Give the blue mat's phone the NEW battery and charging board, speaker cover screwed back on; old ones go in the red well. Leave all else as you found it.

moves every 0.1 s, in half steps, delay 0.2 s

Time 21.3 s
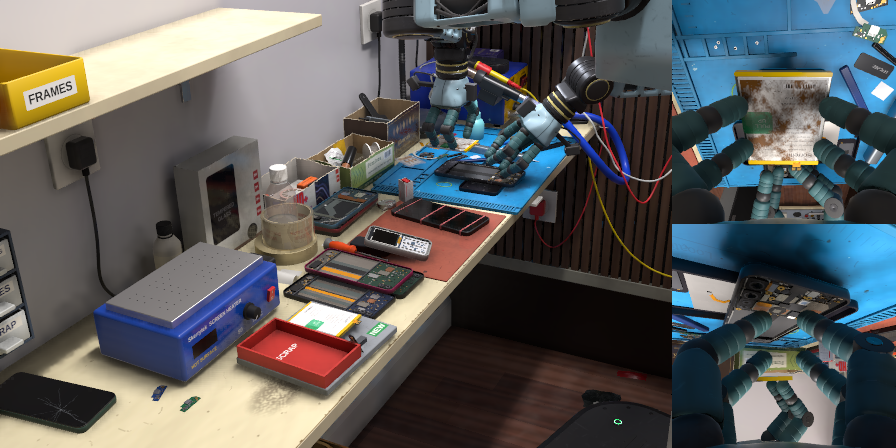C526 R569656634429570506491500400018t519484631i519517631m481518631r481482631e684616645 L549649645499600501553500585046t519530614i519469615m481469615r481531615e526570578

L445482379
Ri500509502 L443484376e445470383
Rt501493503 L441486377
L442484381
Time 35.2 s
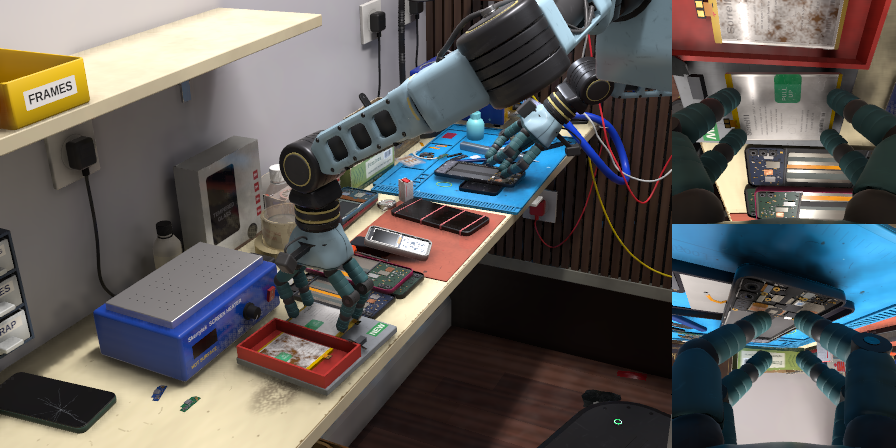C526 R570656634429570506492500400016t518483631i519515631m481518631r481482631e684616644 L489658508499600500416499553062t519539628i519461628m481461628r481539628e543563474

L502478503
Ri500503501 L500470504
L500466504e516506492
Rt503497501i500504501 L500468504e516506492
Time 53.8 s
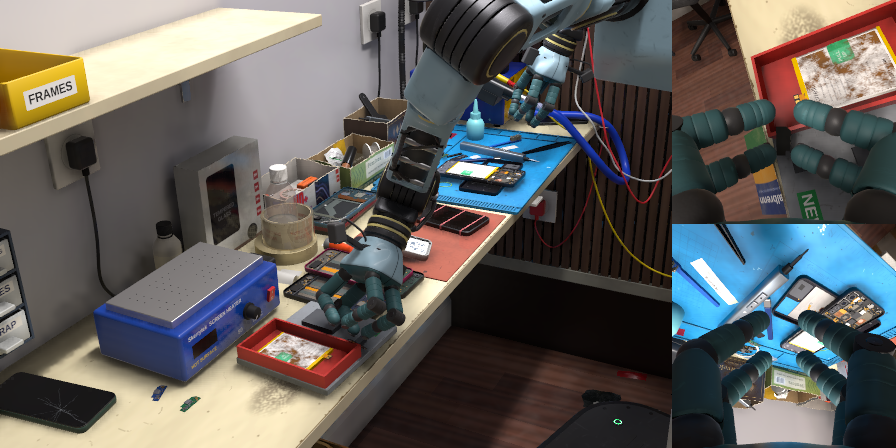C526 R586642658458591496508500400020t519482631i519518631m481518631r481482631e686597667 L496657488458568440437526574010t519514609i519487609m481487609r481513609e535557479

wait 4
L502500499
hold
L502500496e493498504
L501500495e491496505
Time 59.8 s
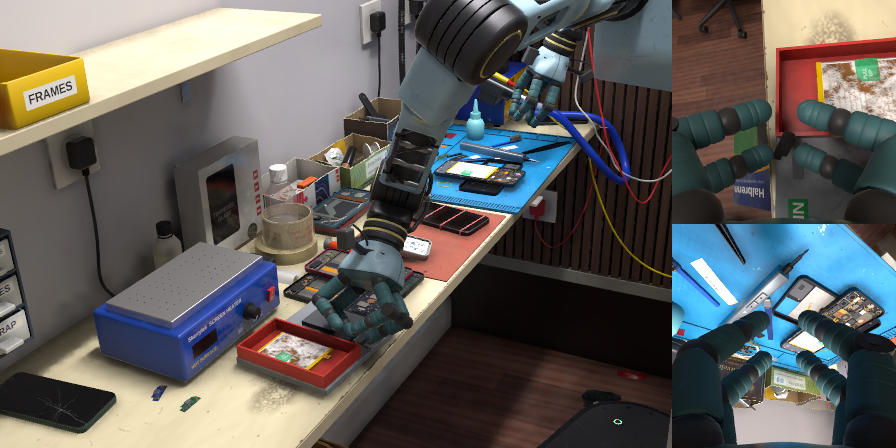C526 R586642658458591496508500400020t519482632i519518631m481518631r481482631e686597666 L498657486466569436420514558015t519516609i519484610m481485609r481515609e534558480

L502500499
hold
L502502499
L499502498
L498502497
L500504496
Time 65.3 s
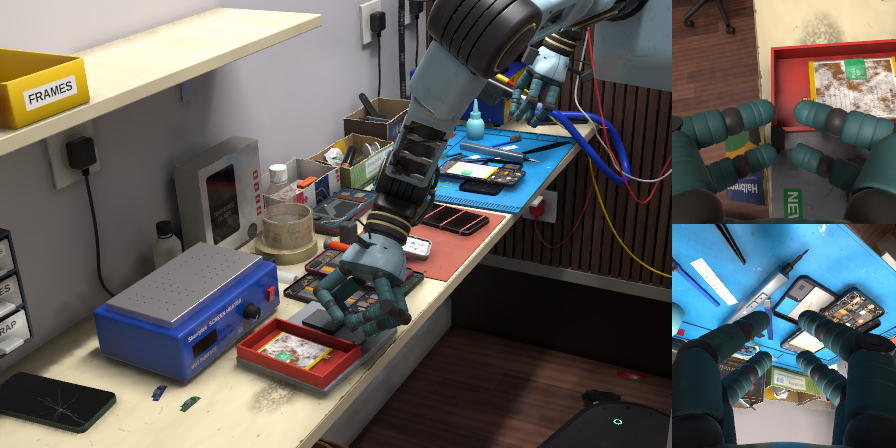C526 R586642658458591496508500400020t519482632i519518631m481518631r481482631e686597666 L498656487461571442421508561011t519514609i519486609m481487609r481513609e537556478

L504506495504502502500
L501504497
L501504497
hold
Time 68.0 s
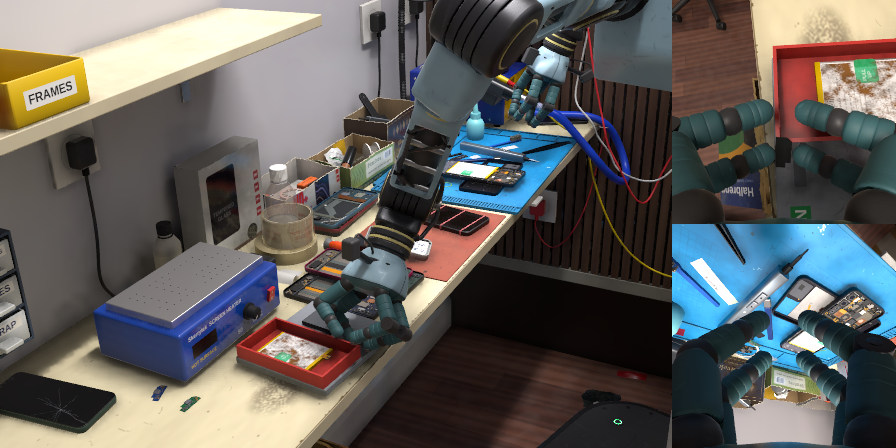C526 R586642658458591496508500400020t519482631i519518631m481518631r481482631e686597666 L497659484459572445422504563013t519514609i519485609m481486609r481515609e537555477

Lt500495500i500505500m500499500r500501500
L502500499t500495500i500505500m500499500r500501500
Lt500499499i500501499m500501499r500499499
Lt500500499i500502498m500504498r500495498
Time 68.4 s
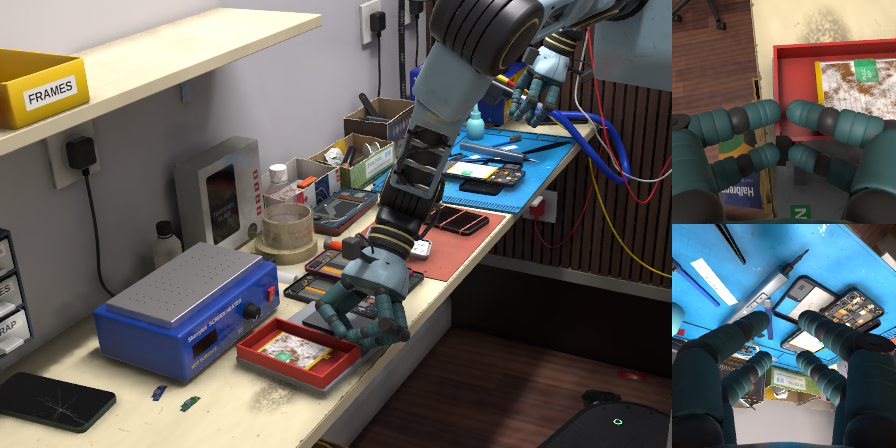C526 R586642659458591496508500400020t519482632i519518631m481518631r481482631e686597666 L497659485459572445422504563001t519508609i519491609m481489609r481511610e538555477

Lt500499498i500503497m500505497r500494497
Lm500505497
Lm500504498
Lm500504499
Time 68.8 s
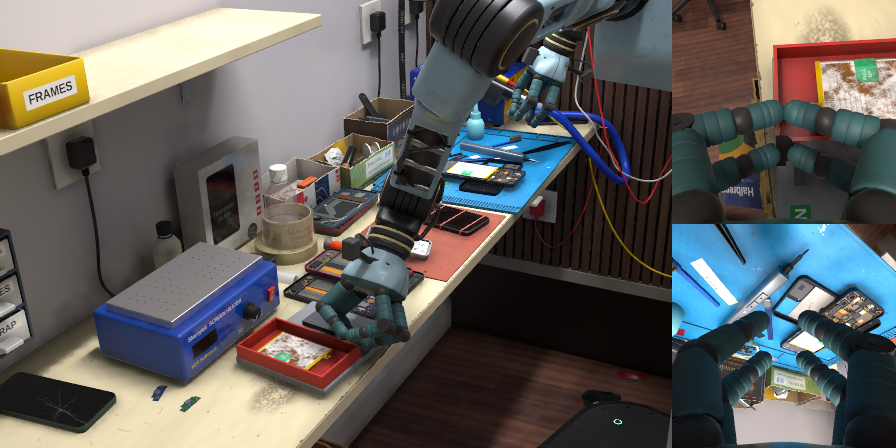C526 R586642658458591496508500400020t519482631i519518631m481518631r481482631e686597666 L497659485459572445422504563000t519507609i519493608m481490608r481510609e537555477

hold
hold
L502500499t500498499r500496498
L503500501
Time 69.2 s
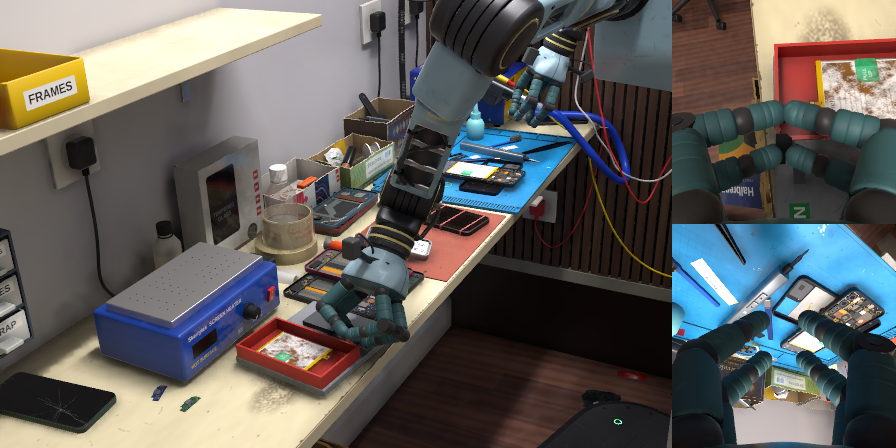C526 R586642659458591496508500400020t519482632i519518631m481518631r481482631e686597666 L497659485459572445422504563000t519506608i519493608m481491608r481509608e538555477

Li500503498
L503498501
L503496501m500504498
L503496501
L504494502
L504492502t500498499
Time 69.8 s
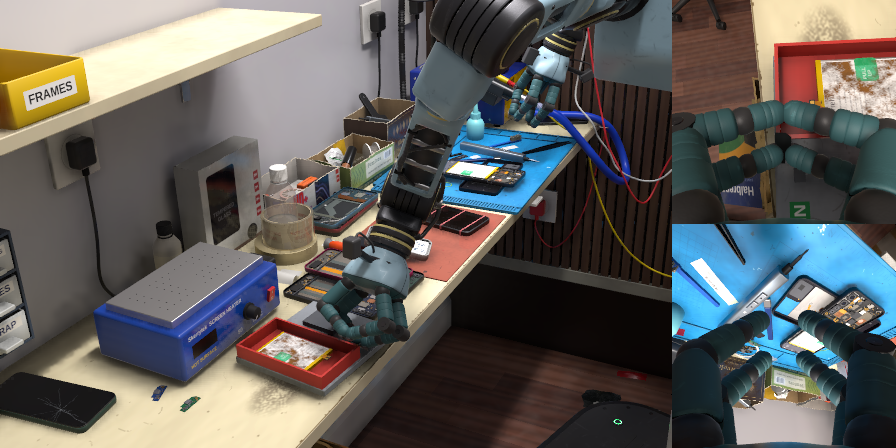C526 R586642658458591496508500400020t519482631i519518631m481518631r481482631e686597666 L497659485459572445422504563000t519506608i519494608m481493608r481508608e538555477

L503488505r500498499
L501486506
L501486506
L500486504m500502499r500498499
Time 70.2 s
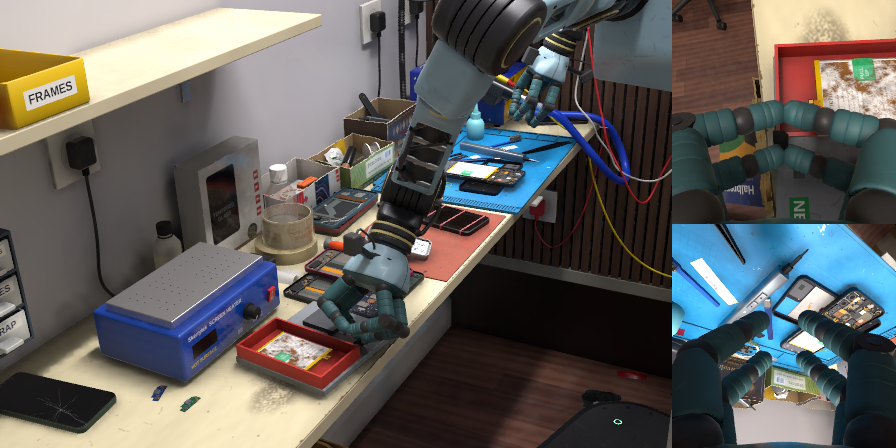C526 R586642658458591496508500400020t519482631i519518631m481518631r481482631e686597666 L498658485459572445422504563000t519506608i519494608m481494608r481507607e538555477

L502490503
L501492502
hold
L502496499
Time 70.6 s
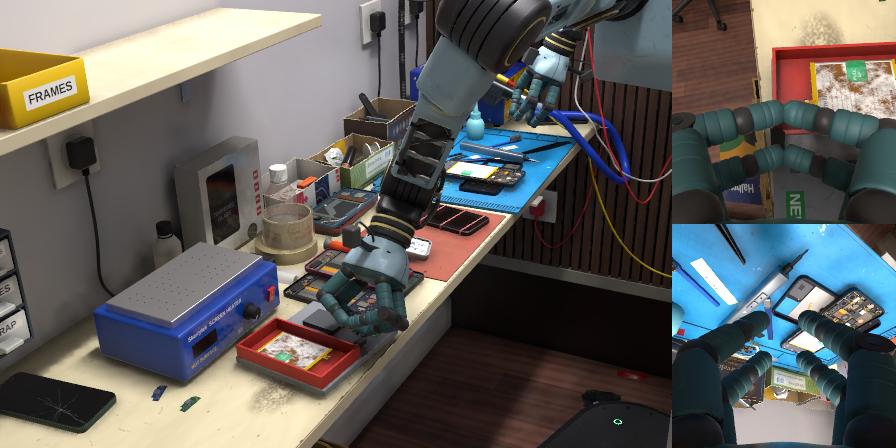C526 R586642658458591496508500400020t519482631i519518631m481518631r481482631e686597666 L498656486459572445422504563000t519506608i519494608m481494608r481507608e539554476

hold
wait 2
L504498502
L505494504
L507490508
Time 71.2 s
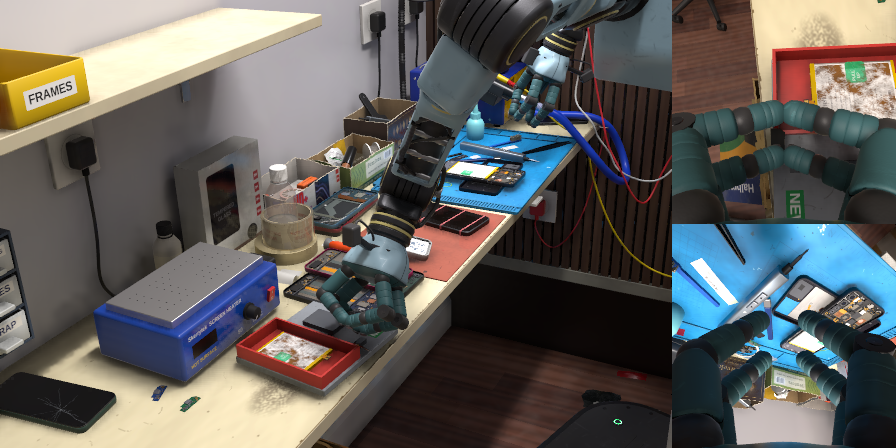C526 R586642658458591496508500400020t519482631i519518631m481518631r481482631e686597666 L498655486459572445422504563000t519506608i519494608m481494608r481507608e539554476

L507488508
L509488506
L509490506
hold
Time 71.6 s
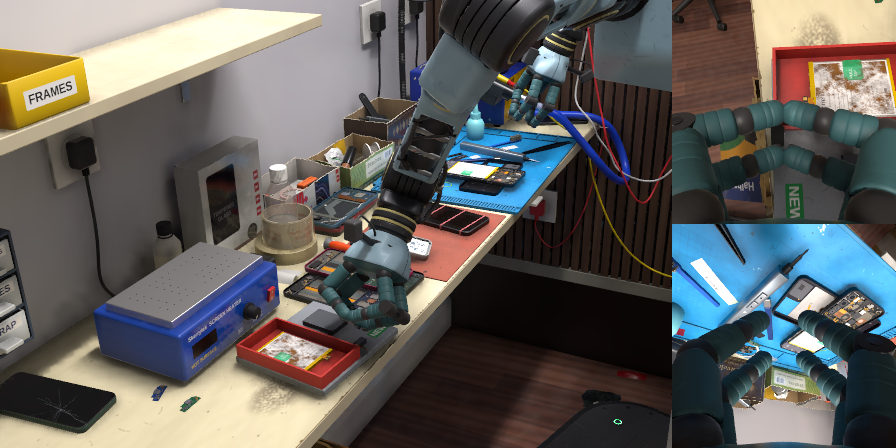C526 R586642658458591496508500400020t519482632i519518631m481518631r481482631e686597666 L498654487459572445422504563000t519506608i519494608m481494608r481507608e540553476

hold
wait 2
Lt500503506i500497507m500496507r500504507
Lt500522520i500479521m500478521r500522521
Lt500545524i500455524m500455524r500545524
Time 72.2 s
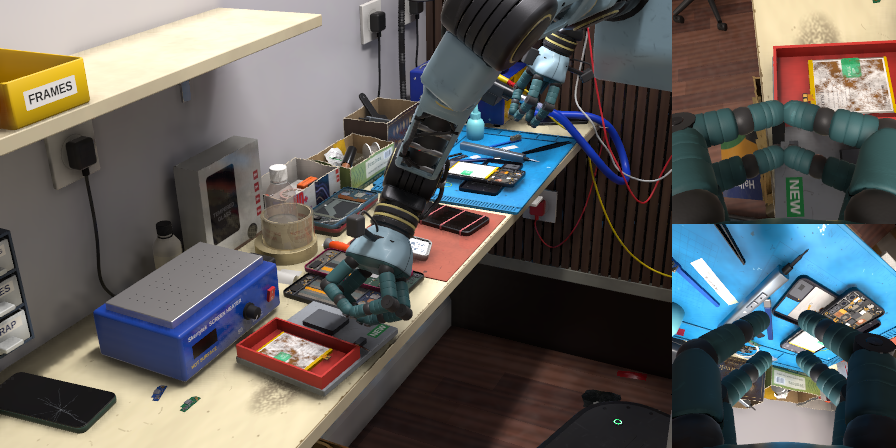C526 R586642658458591496508500400020t519482631i519518631m481518631r481482631e686597666 L499653488459572445422504563000t519506608i519494608m481494608r481507608e540553476

Lt500553514i500450516m500450516r500549516
Lm500459504r500541504
Lt500518498
Lt500506499i500488498
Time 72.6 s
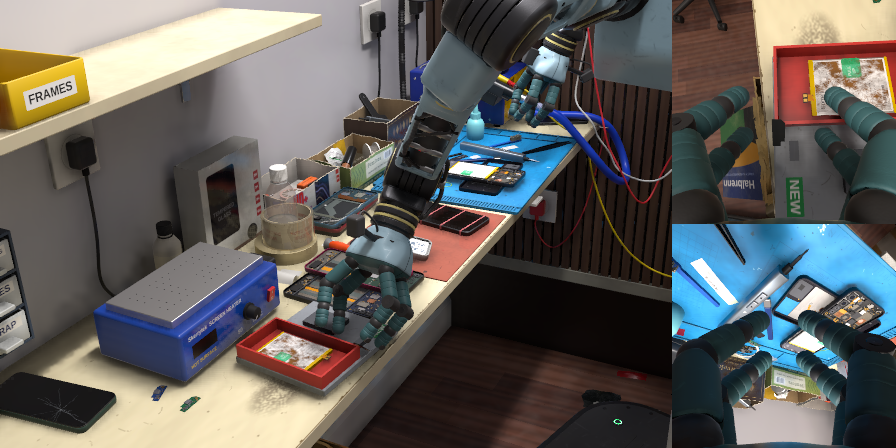C526 R586642658458591496508500400020t519482632i519518631m481518631r481482631e686597666 L499653488459572445422504563073t519547633i519458633m481458633r481543632e540553476

hold
Lt500495500i500502499m500505500r500495500
Lt500495500i500503499
L504500500t500491499i500509499m500510500r500490500
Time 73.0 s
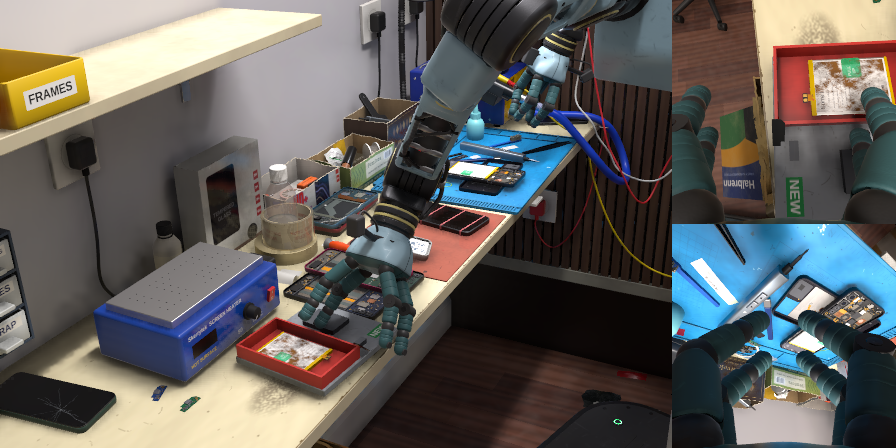C526 R586642658458591496508500400020t519482631i519518631m481518631r481482631e686597666 L499653488459572445422504563112t519566631i519436632m481435631r481565631e540553476

L507502500t500491500i500508500r500492500
L510504501502500499500t500492501i500512502m500512502r500488502
L510504501t500496500i500503500m500504500r500497500
L509502499t500489499i500510499m500511499r500490499
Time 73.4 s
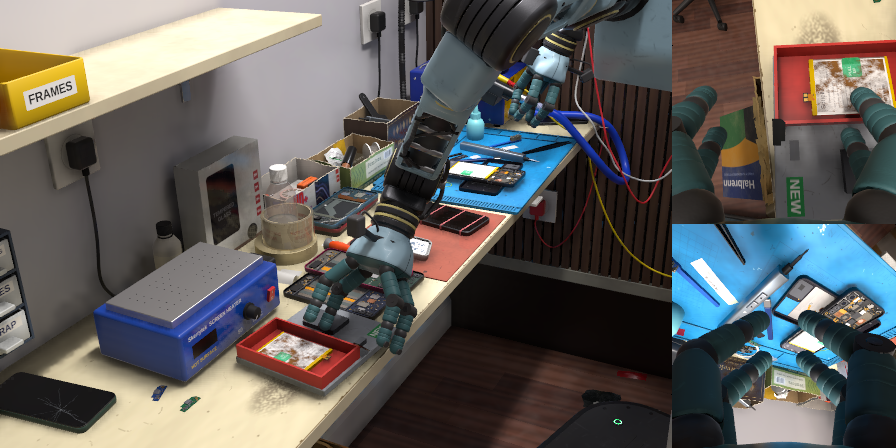C526 R586642658458591496508500400020t519482631i519518631m481518631r481482631e686597666 L499653488459572445422504563096t519556631i519444631m481444631r481556631e540553476

Lt500490499i500508499r500492499
L504500500t500496499i500509499m500503499r500492499
Lt500497500i500504500m500504500
Lt500489500i500512500m500512500r500488500
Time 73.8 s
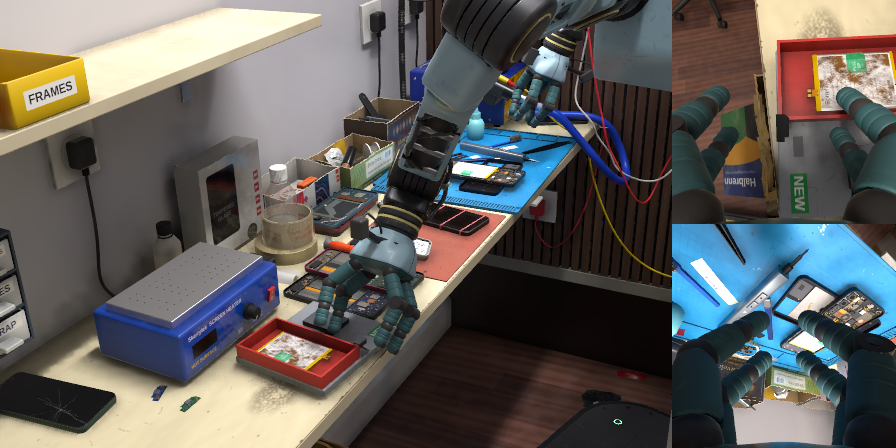C526 R586642658458591496508500400020t519482631i519518631m481518631r481482631e686597666 L500654488459573445422504563075t519545631i519453631m481455631r481546631e540553476

Lt500491500
Lt500481497i500528495m500528495r500473495
Lt500499500i500502500m500502500r500498500
Lt500487498i500519496m500518496r500481496
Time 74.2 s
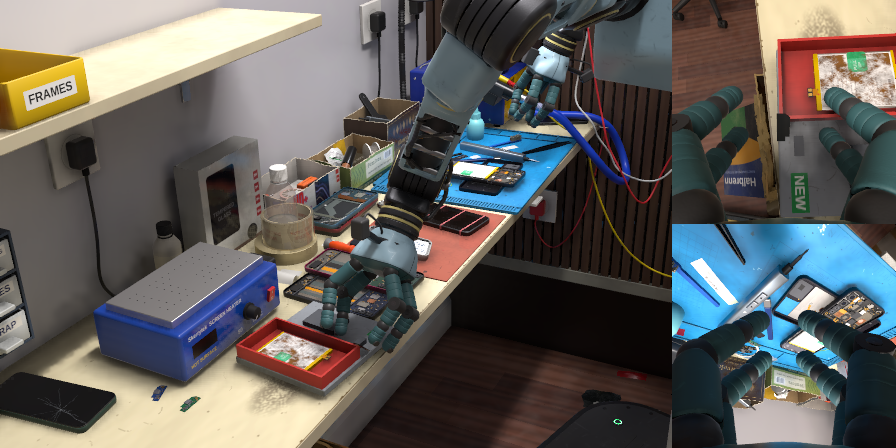C526 R586642658458591496508500400020t519482631i519518631m481518631r481482631e686597666 L500654488459573445422504563056t519536631i519464631m481464631r481536631e540553476

Lt500504502i500492502m500492502r500508502
Li500493501r500507501
hold
hold
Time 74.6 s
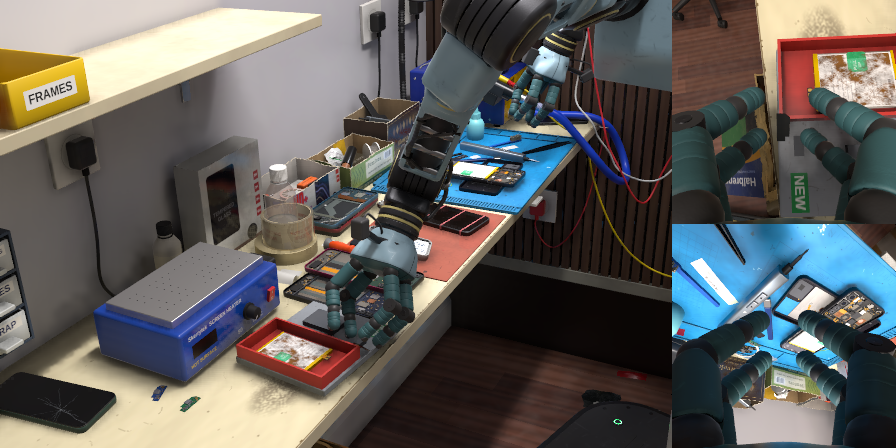C526 R586642658458591496508500400020t519482631i519518631m481518631r481482631e686597666 L500654488459573445422504563030t519525630i519479630m481478629r481521630e540553476

Lm500498500
Lt500494500i500505500m500505500r500495500
Li500505500r500495500
Lt500494500i500505500m500505500r500495500
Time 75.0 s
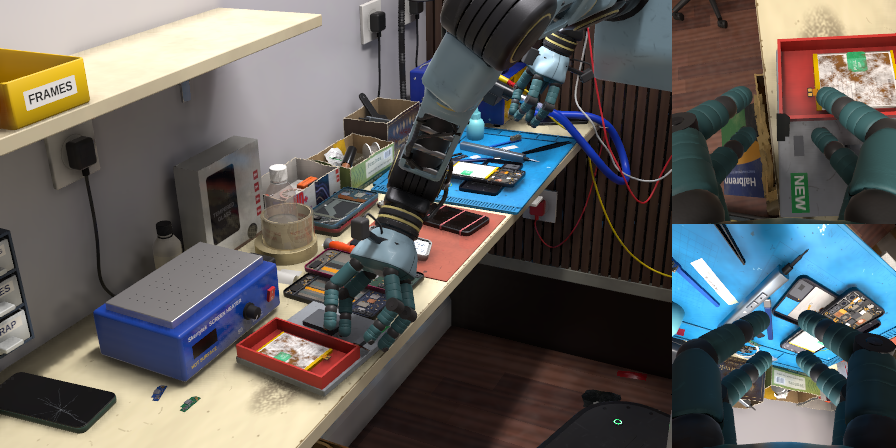C526 R586642658458591496508500400020t519482632i519518631m481518631r481482631e686597666 L500654488459573445422504563047t519532631i519469631m481469631r481531631e540553476

Lt500495500i500505500m500506500r500495500
Li500505500r500495500
Lt500493498i500510498m500511498r500490498
Lt500495500i500504500m500505500r500496500
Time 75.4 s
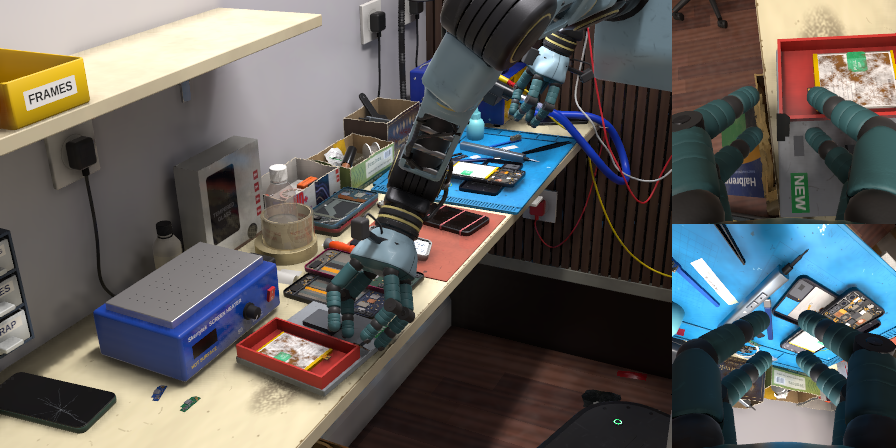C526 R586642658458591496508500400020t519482632i519518631m481518631r481482631e686597666 L500654488459573445422504563033t519524632i519475631m481475631r481525631e540553476

Lt500496500i500504500m500504500r500496500
Lt500493498i500511497m500511496r500489497
Lt500483493i500526489m500526488r500475489
Lt500501501i500499501m500498501r500501501
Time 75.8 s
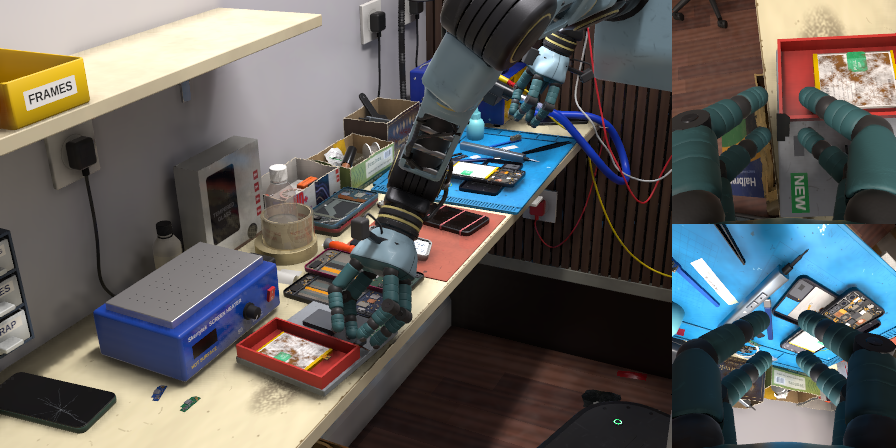C526 R586642658458591496508500400020t519482631i519518631m481518631r481482631e686597666 L500654488459573445422504563021t519518631i519481631m481482631r481519631e540553476

Lt500507503
L502500499
L501502497m500494502
Lt500501500
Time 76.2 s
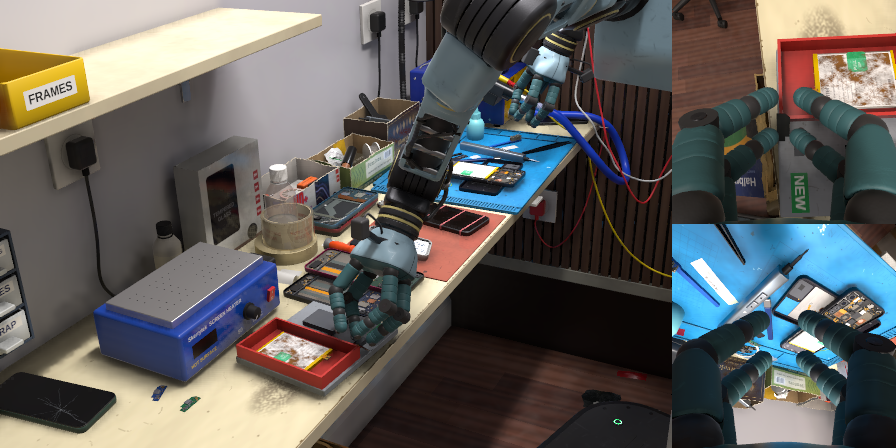C526 R586642658458591496508500400020t519482631i519518631m481518631r481482631e686597666 L500654488459573445422504563014t519516631i519486630m481486630r481515630e540553476

L501502497i500499500
hold
L501500497
hold
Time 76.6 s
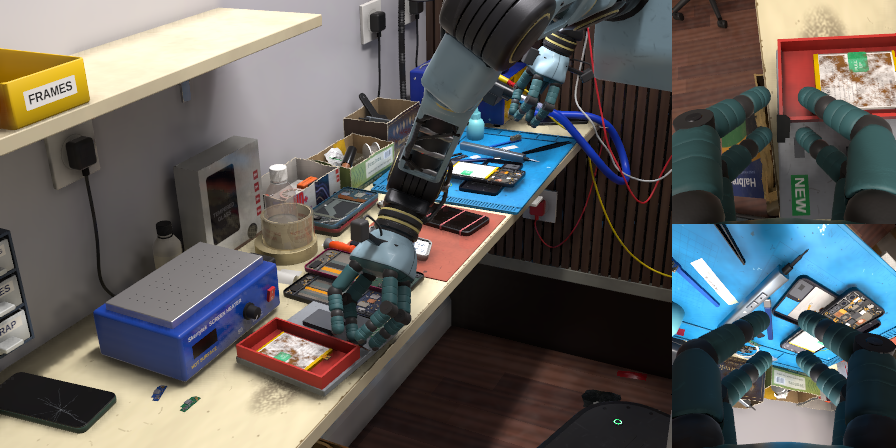C526 R586642658458591496508500400020t519482631i519518631m481518631r481482631e686597666 L500655488459573445422504563019t519518631i519482631m481482631r481518631e540553476

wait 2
L502500499
hold
L500502500
L499504498
L498506497
hold
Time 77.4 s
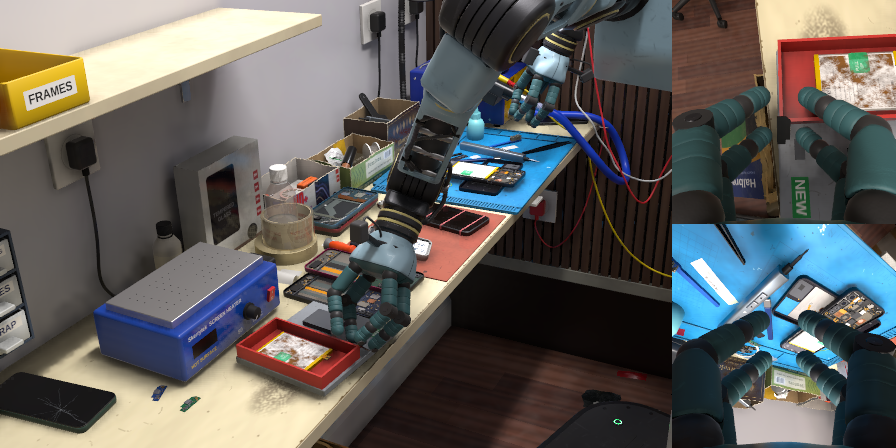C526 R586642658458591496508500400020t519482632i519518631m481518631r481482631e686597666 L500655488459573445422504563020t519518631i519482631m481482631r481518631e540553476

L500504496
hold
hold
hold
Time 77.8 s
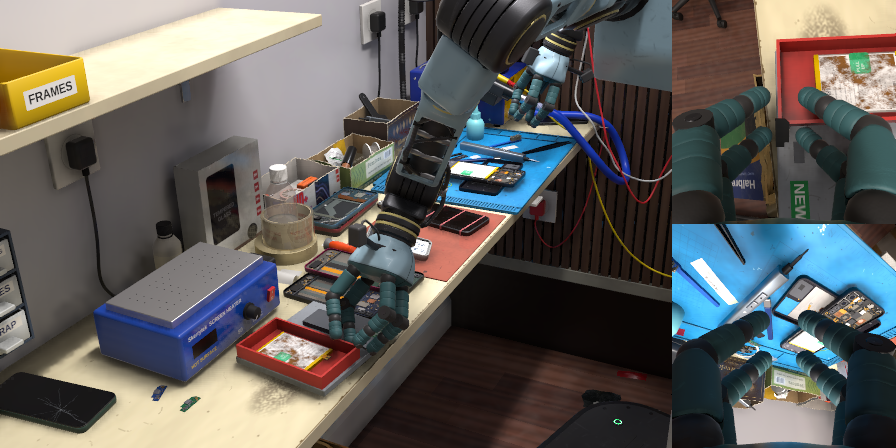C526 R586642658458591496508500400020t519482631i519518631m481518631r481482631e686597666 L499656487459573445422504563020t519518631i519482631m481482631r481518631e539554476

hold
hold
hold
hold
L501500497
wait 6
Lt500495500i500505500m500505500r500495500
hold
Lt500495500i500505500m500505500
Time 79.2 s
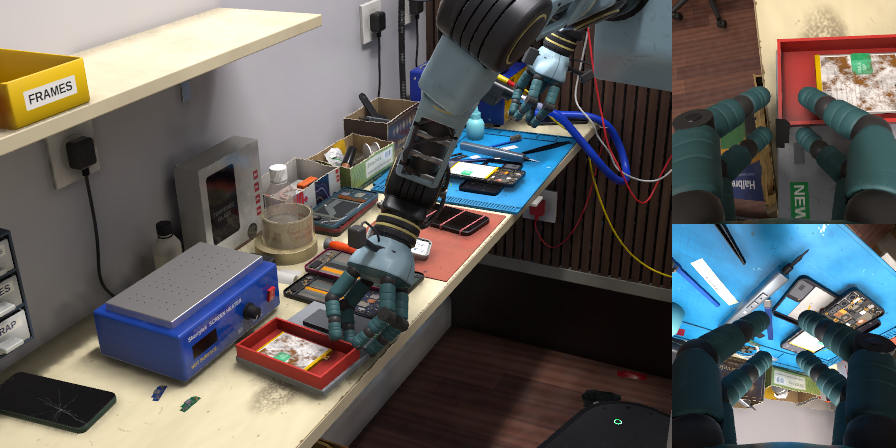C526 R586642659458591496508500400020t519482631i519518631m481518631r481482631e686597666 L499656487459573445422504563020t519518631i519482631m481482631r481518631e539554476

Lt500496500i500505500m500504500r500495500
Lt500497499i500504499m500504499r500495499
Lt500495498i500507497m500507497r500492497
Lm500507497r500492497
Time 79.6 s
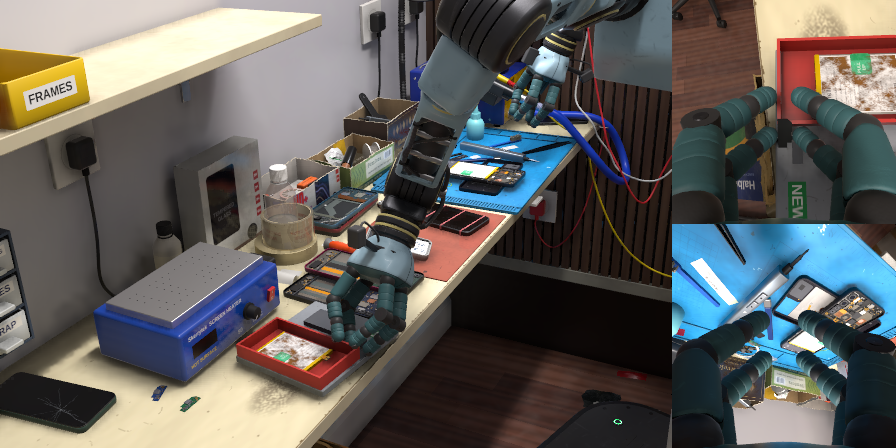C526 R586642659458591496508500400020t519482631i519518631m481518631r481482631e686597666 L499656487459573445422504563008t519512631i519488631m481488631r481515632e539554476

Lt500497499r500492497
Lm500506498
Li500502500
hold
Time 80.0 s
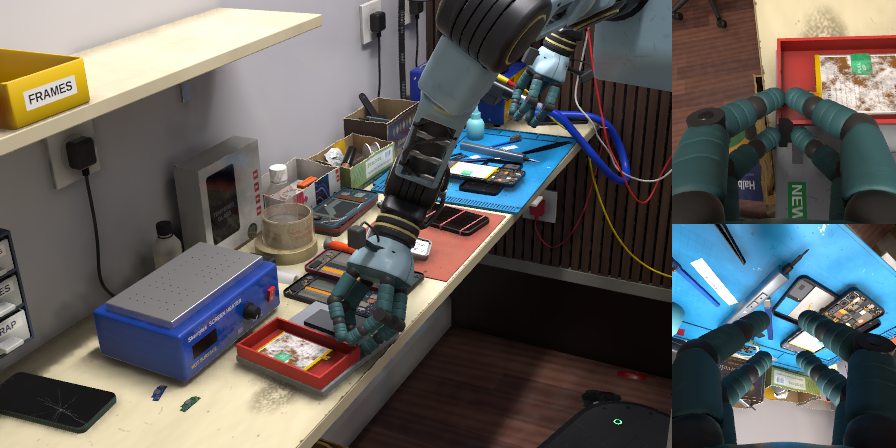C526 R586642658458591496508500400020t519482631i519518631m481518631r481482631e686597666 L499656487459573445422504563000t519508629i519493629m481490630r481514631e539554476

hold
L503498498
hold
L503496501
L504494502
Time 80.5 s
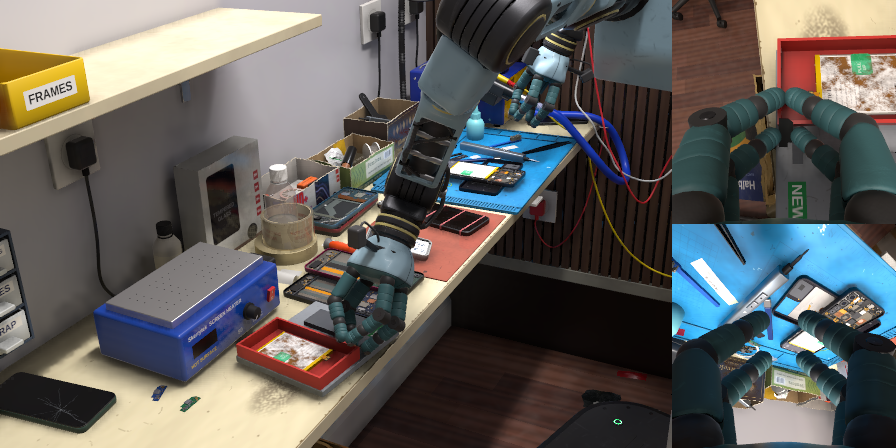C526 R586642658458591496508500400020t519482631i519518631m481518631r481482631e686597666 L499656487459573445422504563000t519508630i519494629m481490630r481514631e539554476

hold
L504492502
Lt500503502i500496502m500496502r500501502
hold
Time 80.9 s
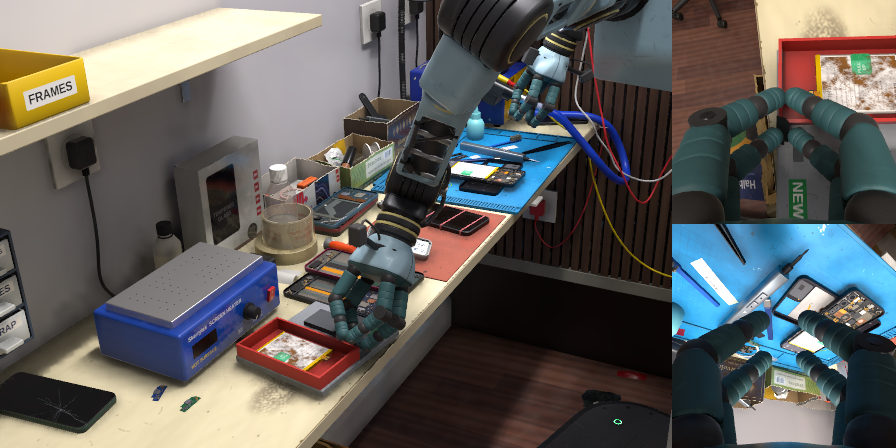C526 R586642658458591496508500400020t519482631i519518631m481518631r481482631e686597666 L500656487459573445422504563000t519508630i519494629m481493629r481510630e540553476

L503496501t500502501m500496502
Lr500501500
hold
hold
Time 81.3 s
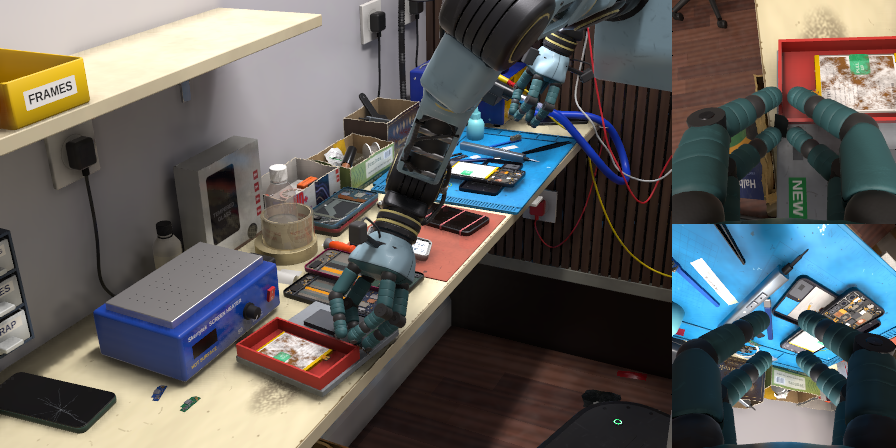C526 R586642658458591496508500400020t519482631i519518631m481518631r481482631e686597666 L500655487459573445422504563003t519510631i519490631m481490631r481510631e540553476

L503496501
L503492501i500499500
L504486502
L506482506502500499500t500503500i500497500m500497500r500502500
L509482506509500495500
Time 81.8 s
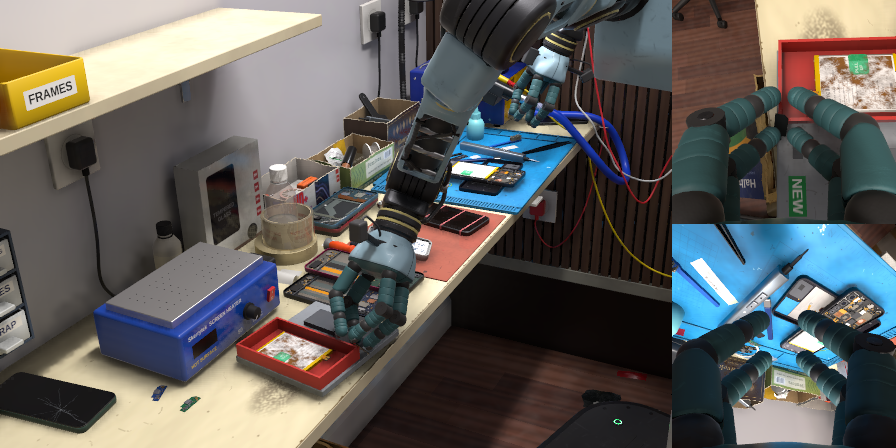C526 R586642658458591496508500400020t519482631i519518631m481518631r481482631e686597666 L500654487459573445422504563004t519510631i519490631m481490631r481511631e540553476

L509486506515500491500t500505500i500496500m500496500r500504500
L508492505527498483500t500503500
L508496505538498477500t500504500i500495500m500495500r500505500
L508500505544500473500
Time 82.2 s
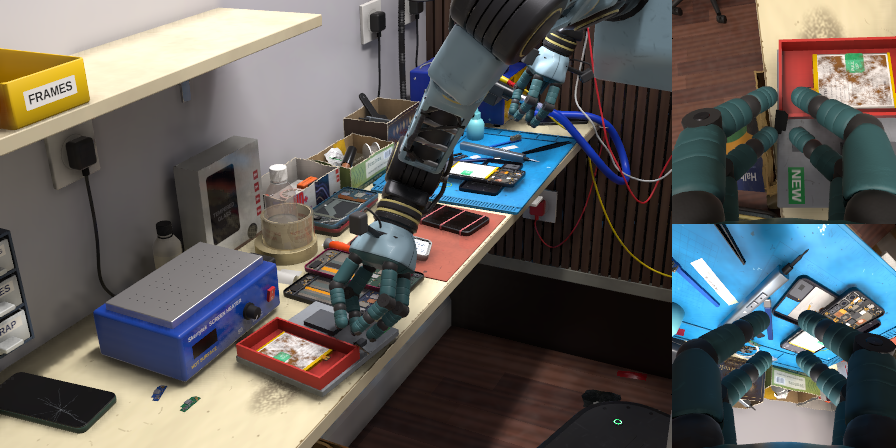C526 R586642658458591496508500400020t519482631i519518631m481518631r481482631e686597666 L501652488461576448422504563010t519514631i519487631m481487631r481513631e543551474

L508500505548500471500t500504500i500495500m500495500r500505500e551472483
L506502506551500472500
L506502506551500472500t500503500i500497500m500497500r500503500
L505504504549500473500
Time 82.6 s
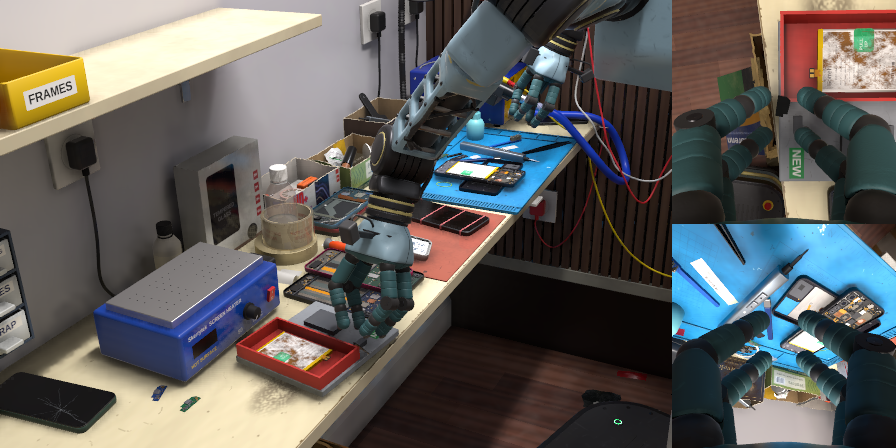C526 R586642658458591496508500400020t519482632i519518631m481518631r481482631e686597666 L502652490474590466422501563019t519518631i519482631m481482631r481518631e551546471

L504504502544498476500
L504508502534498482500
L501510502523500488500
L503510501513500494500
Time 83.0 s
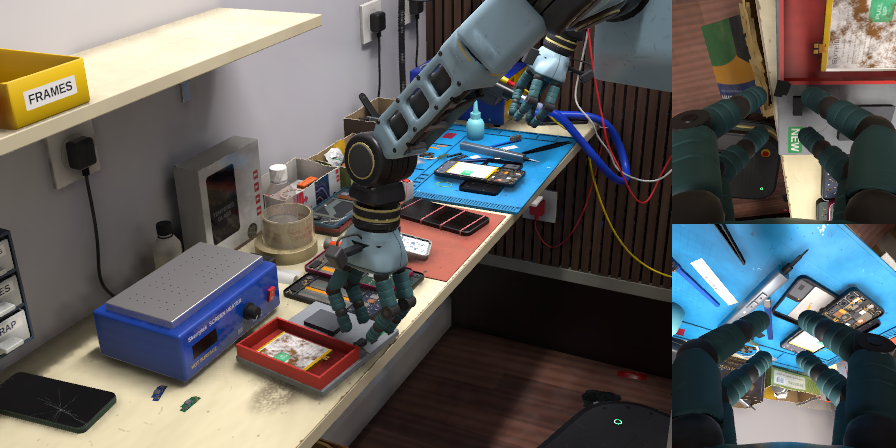C526 R586642658458591496508500400020t519482631i519518631m481518631r481482631e686598666 L504653491490599492422497562025t519521631i519479631m481479631r481520631e555543470

L503508501
L503504501502500499500
hold
hold
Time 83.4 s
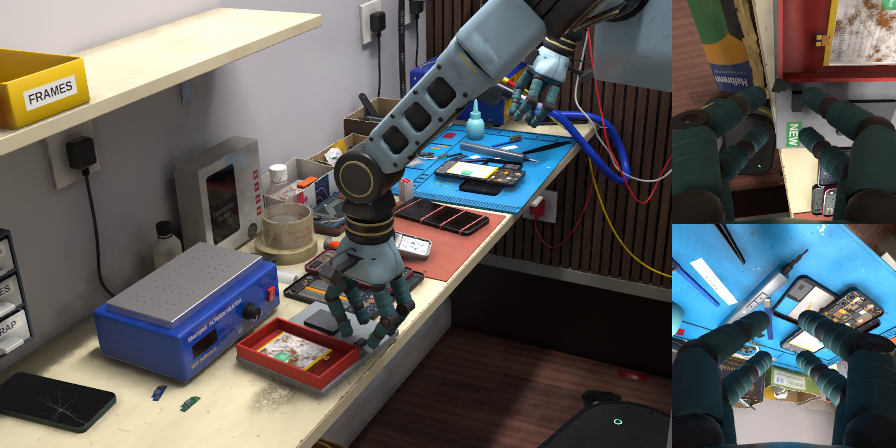C526 R586642658458591496508500400020t519482631i519518631m481518631r481482631e686598666 L504655491495600503421494562025t519521631i519479631m481479631r481520631e554544470

hold
L502500499500502500500
L502500499500504500500
L502502499500506500500
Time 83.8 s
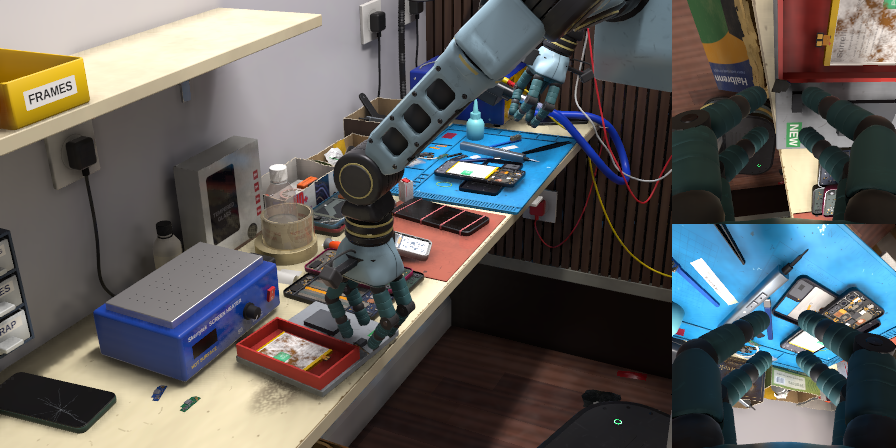C526 R586642658458591496508500400020t519482632i519518631m481518631r481482631e686598666 L504655491495600503421495562025t519521631i519479631m481479631r481520631e554545470

L503504498500508500500
L503506498
L503508498500506500500
L503508501
